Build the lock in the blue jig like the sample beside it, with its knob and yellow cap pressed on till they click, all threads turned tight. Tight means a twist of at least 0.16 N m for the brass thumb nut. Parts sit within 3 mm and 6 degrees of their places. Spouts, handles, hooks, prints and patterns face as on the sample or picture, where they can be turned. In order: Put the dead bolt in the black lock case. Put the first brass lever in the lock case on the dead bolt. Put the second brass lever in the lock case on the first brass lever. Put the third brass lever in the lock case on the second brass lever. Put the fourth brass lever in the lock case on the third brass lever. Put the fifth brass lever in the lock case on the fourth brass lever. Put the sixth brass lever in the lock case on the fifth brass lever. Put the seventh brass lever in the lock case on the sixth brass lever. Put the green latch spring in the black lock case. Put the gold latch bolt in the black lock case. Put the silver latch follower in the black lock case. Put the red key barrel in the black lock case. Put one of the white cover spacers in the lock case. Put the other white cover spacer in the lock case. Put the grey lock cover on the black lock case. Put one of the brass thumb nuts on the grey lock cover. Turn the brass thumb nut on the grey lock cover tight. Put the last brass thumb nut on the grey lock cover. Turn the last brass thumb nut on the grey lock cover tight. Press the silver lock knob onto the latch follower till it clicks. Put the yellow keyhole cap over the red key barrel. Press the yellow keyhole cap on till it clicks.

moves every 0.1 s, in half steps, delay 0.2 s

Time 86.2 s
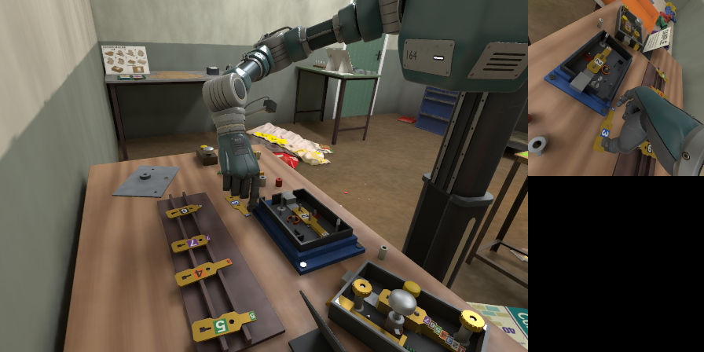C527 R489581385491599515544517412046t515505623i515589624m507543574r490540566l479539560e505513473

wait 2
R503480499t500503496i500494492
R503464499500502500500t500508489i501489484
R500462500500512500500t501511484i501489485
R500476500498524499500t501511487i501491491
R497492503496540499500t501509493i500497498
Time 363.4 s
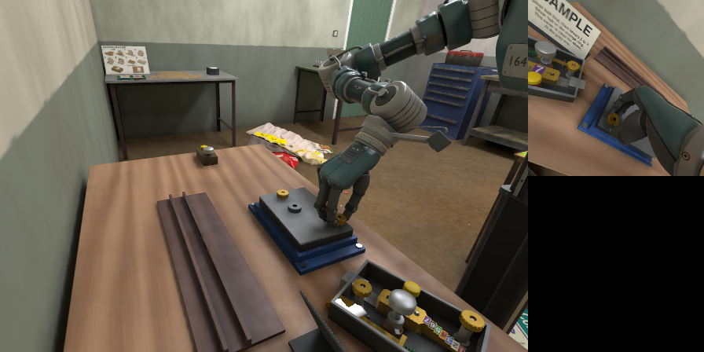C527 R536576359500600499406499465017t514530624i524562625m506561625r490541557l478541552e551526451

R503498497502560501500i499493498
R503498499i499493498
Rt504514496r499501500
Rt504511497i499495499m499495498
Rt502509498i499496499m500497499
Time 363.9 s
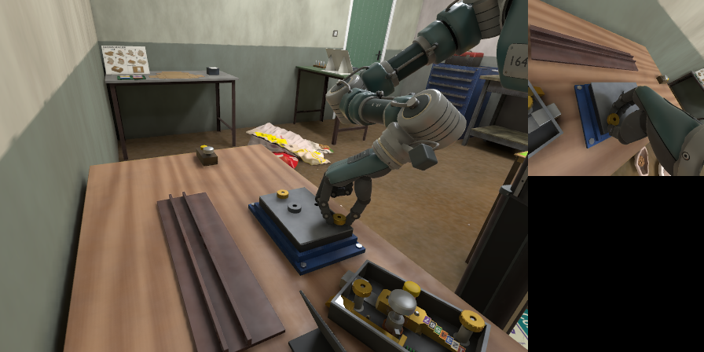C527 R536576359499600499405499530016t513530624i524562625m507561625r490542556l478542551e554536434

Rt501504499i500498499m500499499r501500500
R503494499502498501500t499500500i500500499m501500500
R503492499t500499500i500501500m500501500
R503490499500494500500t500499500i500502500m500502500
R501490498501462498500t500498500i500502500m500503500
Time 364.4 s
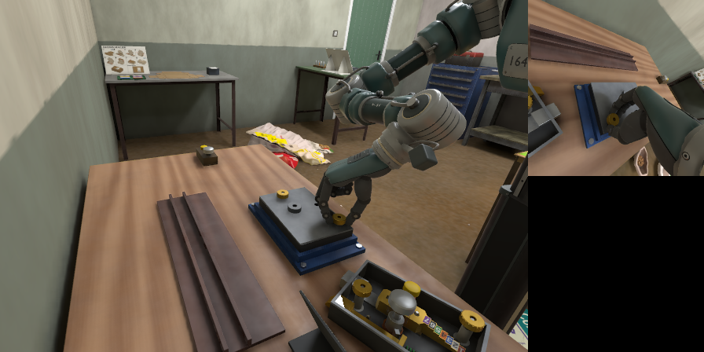C527 R536576359499600500405499530018t514529624i524563625m507561625r490543556l478542551e554536434

R501490498501422498500t500496500i500504500m500505500r500499500e478454573
R502494501500394500500t500495500i500505500m500507500r499499502l500499501e476436600
R504498501500384500500t501497500r499498506l501498505
R504500500500382500500r499500505l500498504
R503498497498384499500r500499503l501498506e493426581
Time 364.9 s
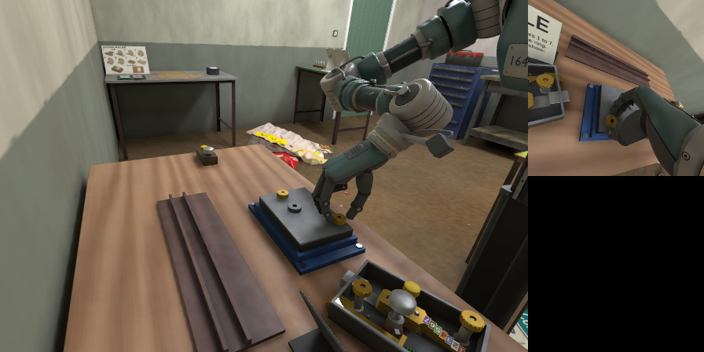C527 R536574358500600501401500486027t514525625i524567625m507567625r491542556l478542551e551529445

R503500497499388497500r500500502
R503500499499394497500r500500502l501500504e480414535
R503500499498404499500r500500502l500500502e473410509
R499498497496418499500r500500502
R499498497498426499500r500500502
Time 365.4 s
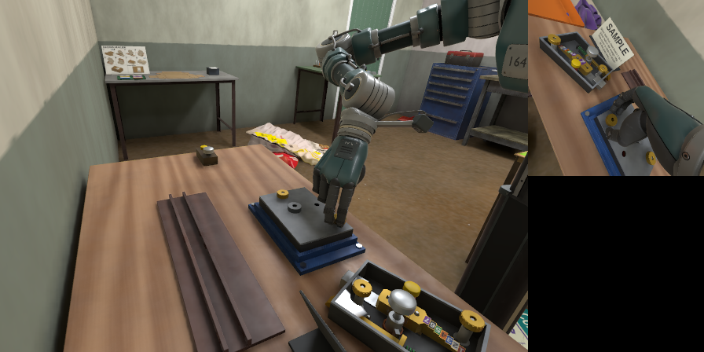C527 R537574359499600502457501410031t515523625i524569625m507570625r490541563l479539558e547510462

R501498498500430500500r500500502
R501498498500428500500
R503500499500424500500r500499501e491512469
R505500498499416497500
R506498496499404497500
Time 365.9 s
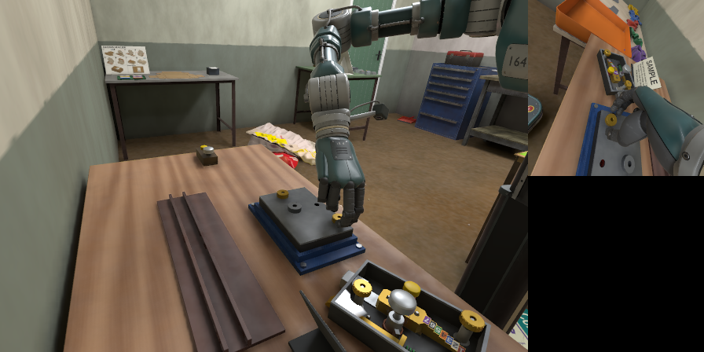C527 R536574359499600501522501402031t515523625i524569625m507570625r490541565l478539559e542498457

R506498496500392500500e483522416
R503498497500384500500
R503500499500382500500e484500391
R503500499500382500500
R503500499501384503500e495488395
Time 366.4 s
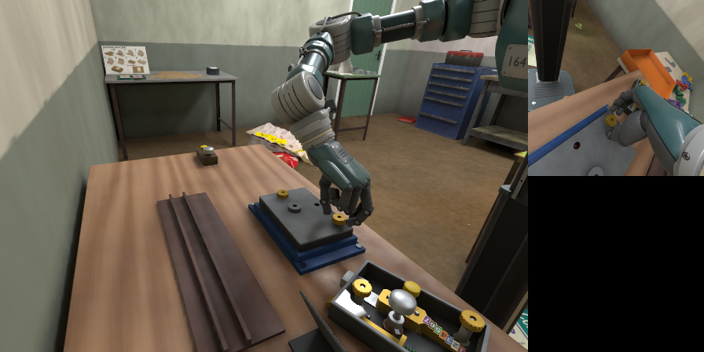C527 R536573358499600500587501451031t515523625i524569625m507570625r490540566l478539559e539503441

R503500499501384503500
R502500501501384503500e503480409
R502500501502384501500
R502502501501384503500
R502506501501384503500e505474453
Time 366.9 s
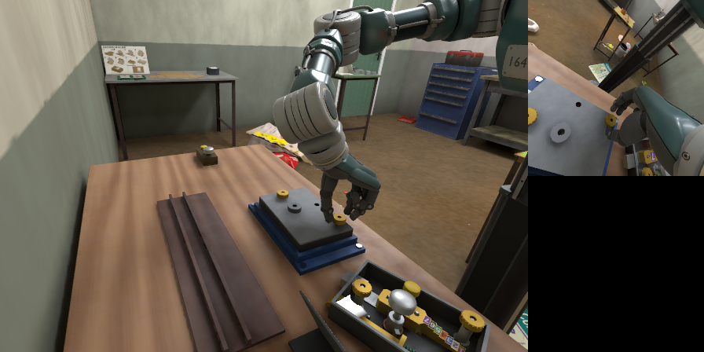C527 R537574358500600499588500548031t515523625i524569625m507570625r490540566l478539559e538501417

R502506501501396503500
R500504500502436501500
hold
hold
hold
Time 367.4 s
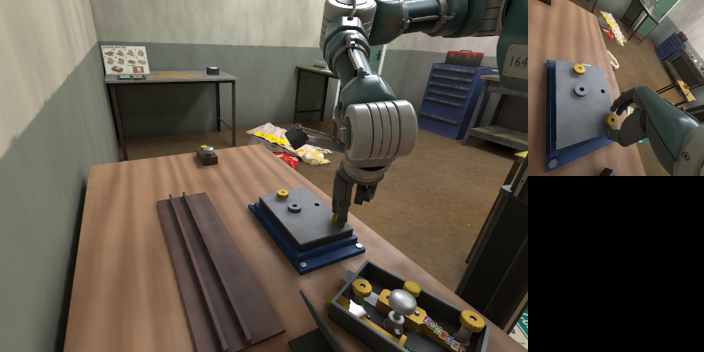C527 R537575358500600500520500598031t515523625i524569625m507570625r490540566l478539559e539495407

hold
R503502499499500502500t500502500m500498500
R503504499499498502500t500506500i500496500m500495500
Rm500495500
Rt500505500i500496500m500494500
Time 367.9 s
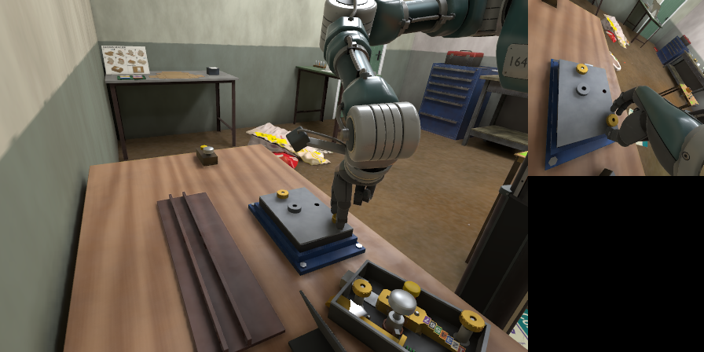C527 R536575358500600500519500598030t515524625i524569625m507570625r490540566l478539559e539495406

Rt500504500i500496500
R503500499500508500500t501503499i500499500m500499499
R503500499500544500500t501512497i499496499m499496498r500500498l501501499
R503500499500586500500t502518494i499493498m499493496r500500497l501501497e500524517
R500500500500610500500t502518494i499492497m499492497
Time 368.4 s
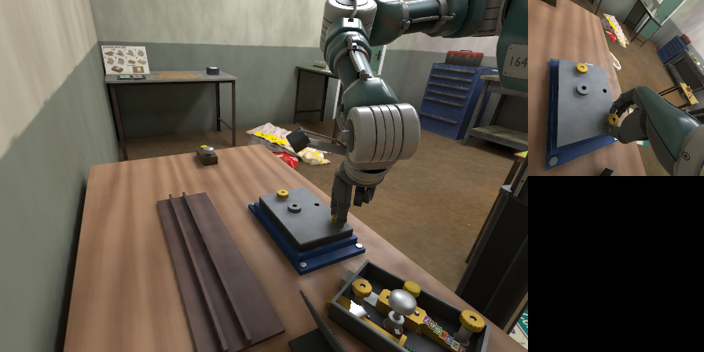C527 R536575358499600500520500598020t515529625i524564625m507564626r490540566l478539559e539496406

R502498501500616500500t503520493i499491497m500492497r500500497
R501498503497618501500t503521492i498489496m500491496r500500497l500500498e493522568
R504498501497618501500t503522491m500491496l500500498
R504498501498618499500t503524491i498487496m500489496r500500497l500500498e497514591
R502498501498618499500t503523491l500501498
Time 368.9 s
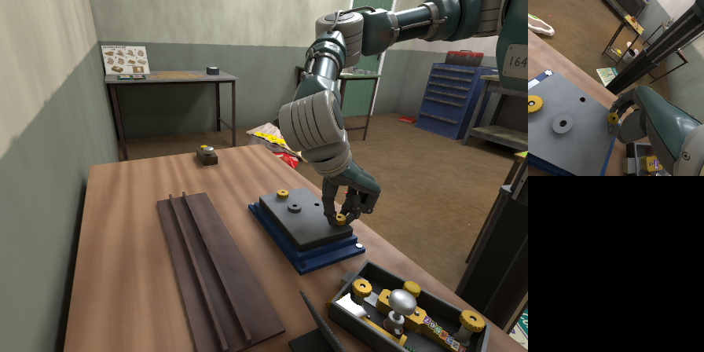C527 R536576358499600500592501539015t514532624i524564625m506562624r490540561l479540556e538502416

R502498501498618499500m499490496r500501497l500501498e507508605
R502498501498618499500t504522492i498489496l500501498
R503498499498618499500t504519494i498491497m499492497r500501498l500501498e516494603
R503498499500614500500t504517494m500493497r500501498
R503498499499600502500t503516495i498492498m500494498
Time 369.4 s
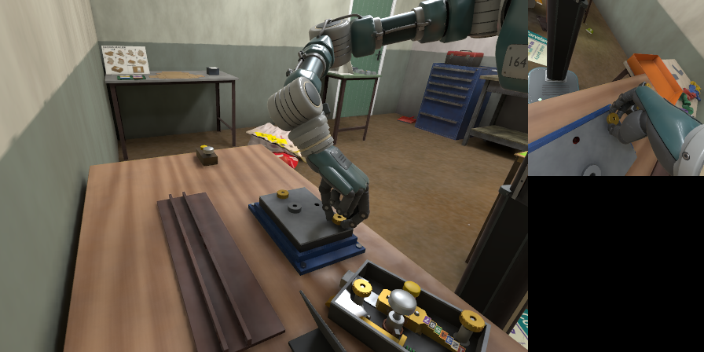C527 R536576359499600500582501443015t514532624i524563625m506562624r490541558l478541552e539505441

R503498499497584501500t503515495r500501499e507462548
R503498499497574501500r499502499
R501498496499568502500e495446513
R503498497500562500500
R503498497498558499500
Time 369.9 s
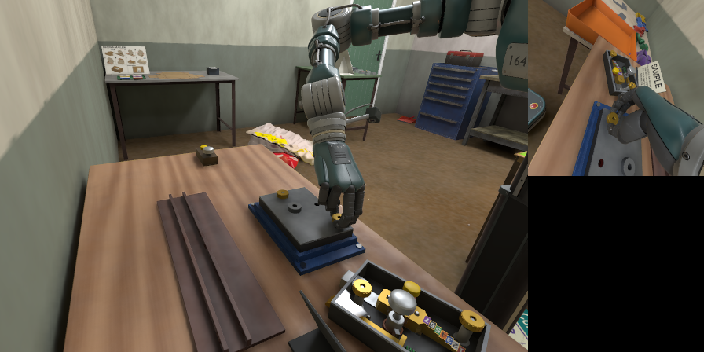C527 R536576359499600500518501402016t515532624i523564625m506562624r490543556l478542551e542497456

R503500497498558499500
R505500498500568500500
R503500497502584501500t501516495
R501500496500598500500
R501500496499608502500e515582467
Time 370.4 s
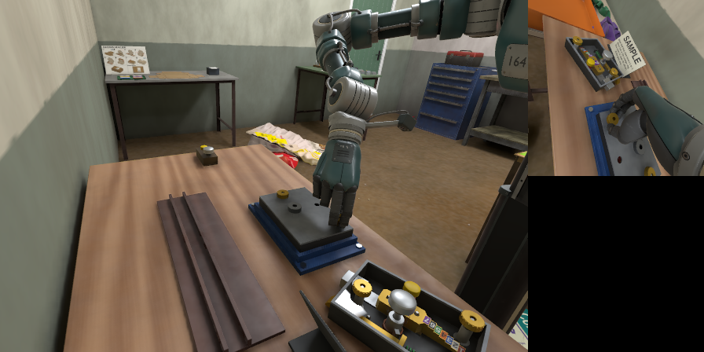C527 R536576359499600500465500406016t515531624i523564625m506561624r489543556l478542551e544500460

R501500496499616502500
R501500496501618503500e504572416
R501498498502618501500t502515496i499493498m500496499
R499498497502618501500e512564395
R501500498502602501500t502515496
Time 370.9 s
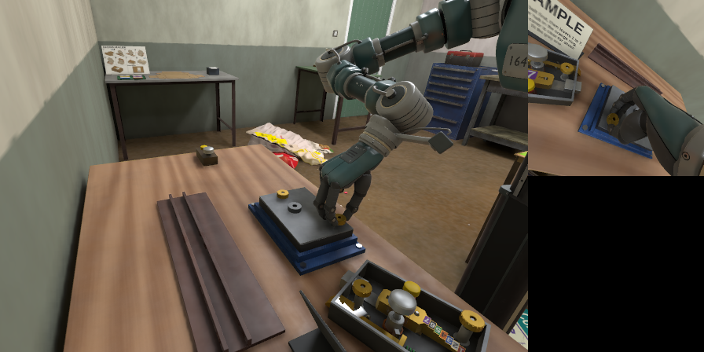C527 R536575359499600499403499474016t514531624i523563625m506561624r489543556l478542551e547520450

R503500499502560501500t503514496i500495498m501497498
R503500499502522501500t504512497i500496499
Rt504511497i500496499m500497498
hold
Rt503510497i499496499m500497499
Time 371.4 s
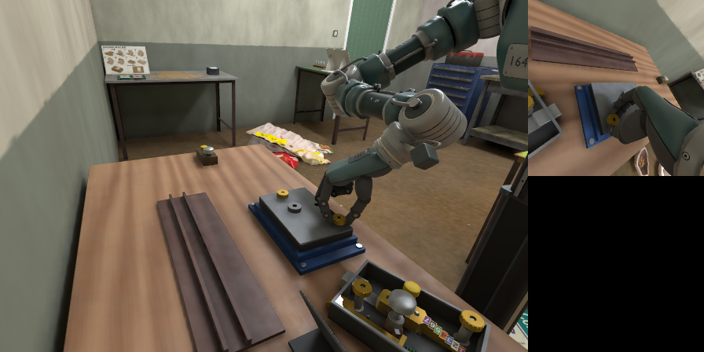C527 R536575358499600499405499530017t513530624i524562625m507562624r489543556l478542551e550531434

Rt501504499i500498499m500499499
R500498500t500499500i500501500m501500500
R500496500t500499500m500501500
R503492499501496498500t500499500i500502500m500502500
R503490499501464498500t500499500i500503500m500503500
R502492501503420499500t500496500i500505500m500505500e480450569
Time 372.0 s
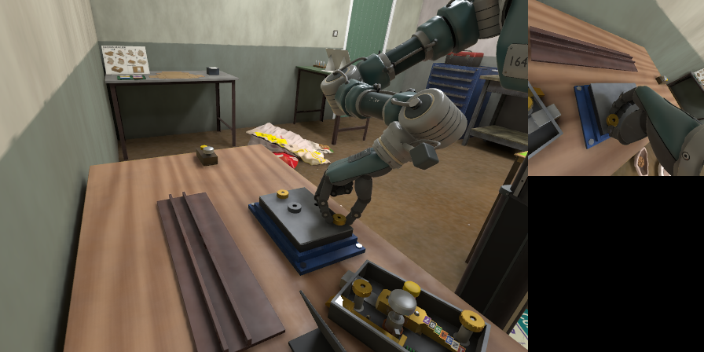C527 R536575359498600499405499530019t513528624i524563625m506562624r489543556l478542551e550531433

R501494503502392501500t501495500m500506500r500499502l500500503e480432597
R504498501500384500500t502497500i500503501m500504501r500498506l500499504
R504500500501384498500r500498504e496430595
R503500497501384498500i500501500m500501501r500498506l501497504
R503498497500388500500t501500500r500499505l501498503e492420555
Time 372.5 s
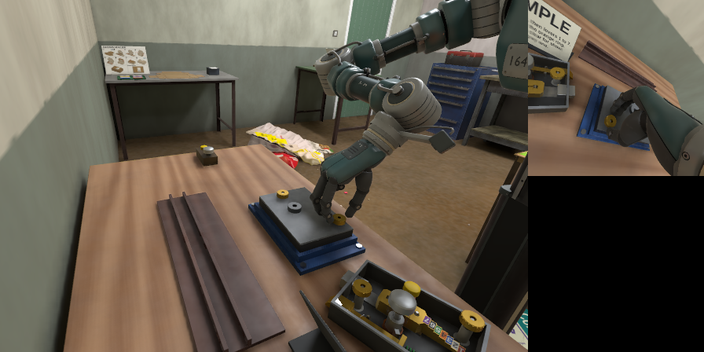C527 R536574359499600500403499476029t513524624i524568625m506568624r490543557l478542552e547520449

R503498497498396499500l501499503
R503498499498408499500e477406504
R501498498498426499500r500500501l501500502
R499498497498438499500
R501500498501444498500r500500501
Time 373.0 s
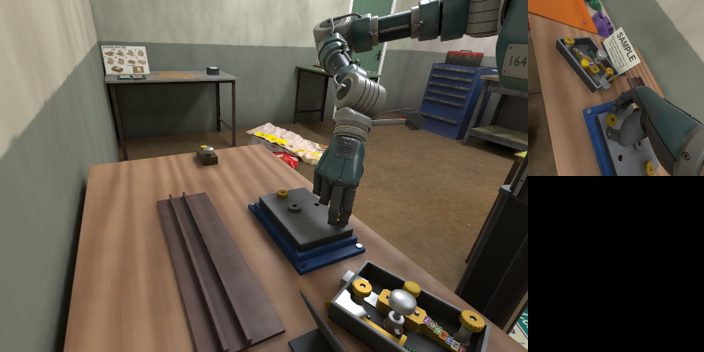C527 R536574359499600501470500405031t515524624i524569625m506570626r490540565l478539558e544500460

R499498497500442500500
R501500498500436500500e502538494
R503500497500432500500e510578497
R506500500500426500500
R505498498500412500500
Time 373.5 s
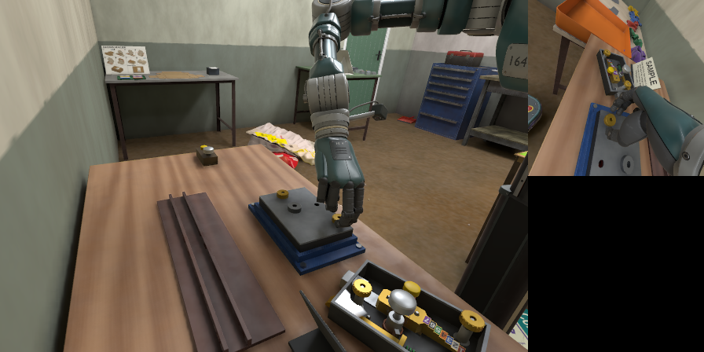C527 R536574358498600500522500402031t515524624i524569625m506570626r490540566l479539560e540492455

R503498497500394500500
R504500495500386500500
R503500497502384501500e485508394
R504500500502384501500
R502500501501382503500e492486392
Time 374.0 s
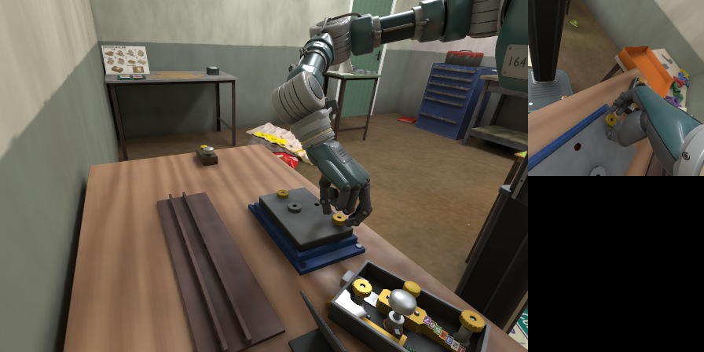C527 R536574358499600499585500447031t515524624i524569625m506570626r490540566l479539560e539504442

R502500501501382503500e496476398
R503500499503382503500e501468404
R502500501503384503500
R500502500503384503500e507474432
R499504502501384503500
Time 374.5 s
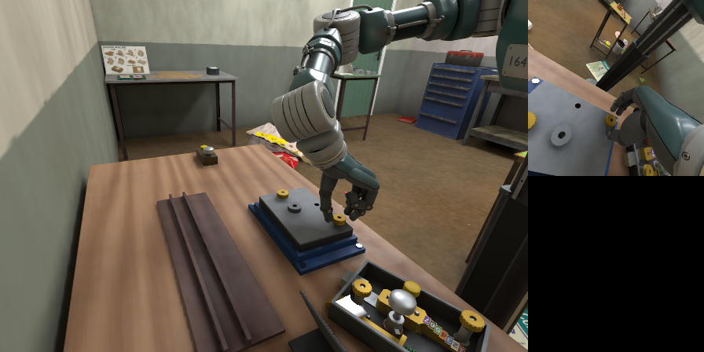C527 R537574358500600498590501544031t515524624i524569625m506570626r490540566l479539560e537500418

R500506500501390503500e504470461
R502506501502428501500
R501502498502470501500
hold
hold
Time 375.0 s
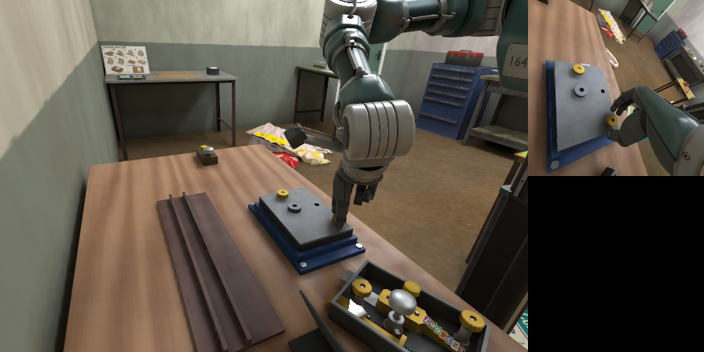C527 R537575358500600499521501598031t515524624i524569625m506570626r490540566l479539560e539494406

hold
R504502501t500505500i500496500m500494500
R503504499500498500500
Rt500505500i500496500m500494500
Rt500504500i500496500m500496500
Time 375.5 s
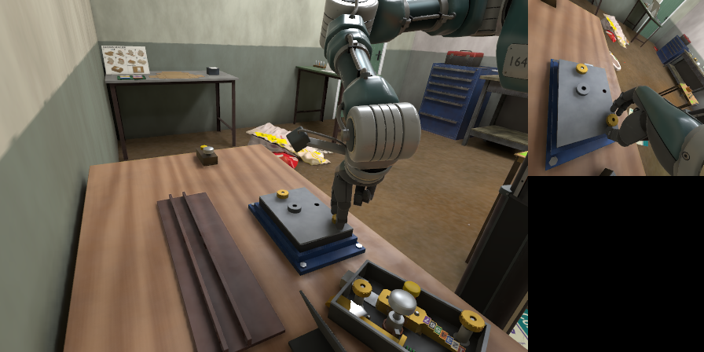C527 R536575358499600500519500598027t515526624i524568625m506567626r490540566l479539560e539494406

Rt500504499i500499500m500498499
R502500501499508502500t501511497i499495499m500494498r500500497l500501498
R502500501499546502500t501512496m500494497l501500497
R502500501500588500500t501511497
R502500501498614499500t501512496i499495498m499493497r500500497l501501497e496530537
R502498501498620499500t502515496i499493498m499493497l501500497
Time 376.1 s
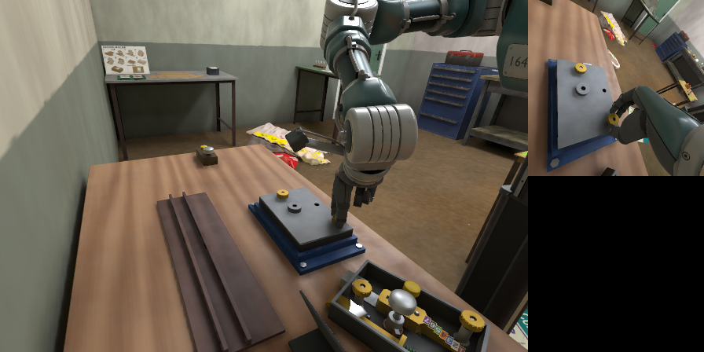C527 R536576358499600500529501596017t515531624i524564625m507563625r490540564l479539558e539496406

R503498499498620499500t502517494i499492497m499492496r500500497e494520566
R503500499500620500500t502519493i499491497m500490496r500500497l500500498
R503498499500618500500t503521492i498490497m500490496l500500498e498514594
R504498500498618499500t503523491i498488496m500489495r500501497
R503498499497620501500l500501498e507504610
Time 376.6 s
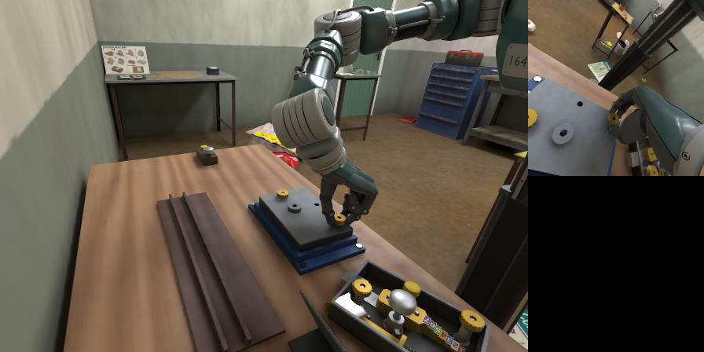C527 R536576358499600500597501526016t515532623i524564625m506562625r490540560l479539554e538502421

R503498499499620502500t503524491i498487496m499488495r500501498
R503498499500620500500r500501498e516486603
R503498499497616501500t502522492i498488496m499489496r500501499l500501499
R503498499497596501500t502521492i499489496m500490496r500501499e509458561
R501498498497576501500t502519494i499490497m500491497r500501499l500501499
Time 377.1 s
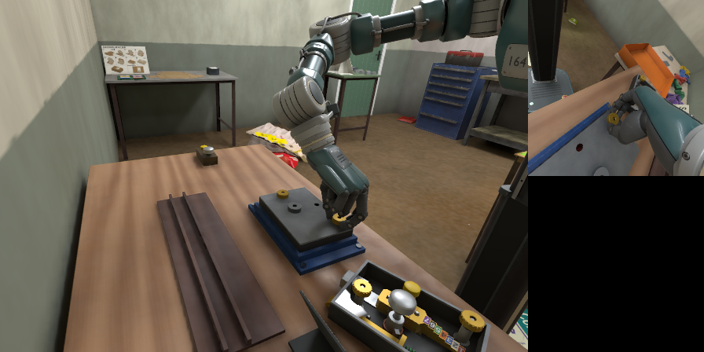C527 R536576359499600501578501438015t515532623i523564625m506562624r490541557l478540552e540503447

R501500496500564500500t502517494r499501499
R503498497500562500500t501516495i498491498m500492497e504480519
R503498497500562500500t501515495i498492498m500494497e513516528
R503500497498562499500t500514496i499493498r500501500e524558533
R503500499500562500500t500513496i499494498m500495498
